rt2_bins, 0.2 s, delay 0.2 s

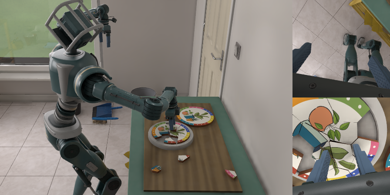R 466 -305 69, 10 -5 -99, 71 70 3, 45. L 329 301 399, 0 -1 -100, 0 -100 1, 110. Base. Camera -418 -1525 1033, 45 77 -47, 87 -50 1

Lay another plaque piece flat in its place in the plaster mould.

0 128 128 128 128 128 128 151 128 128 128 128 128 128 0 128 128 128
